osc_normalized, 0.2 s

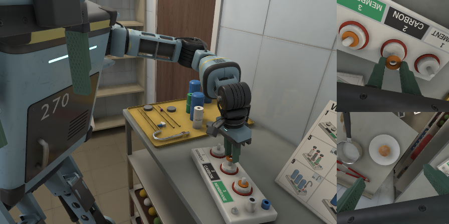R 320 -290 431, 0 0 -100, 0 100 0, 110. L 523 185 86, 11 9 -99, -64 77 0, 27. Base. Camera 500 -466 536, -25 86 -44, 95 30 4

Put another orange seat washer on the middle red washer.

[0.000, 0.000, 0.000, 0.000, 0.000, 0.000, -1.00, -0.002, -0.001, -0.043, 0.000, 0.000, 0.000, 0.57, 0.000, 0.000, 0.000]
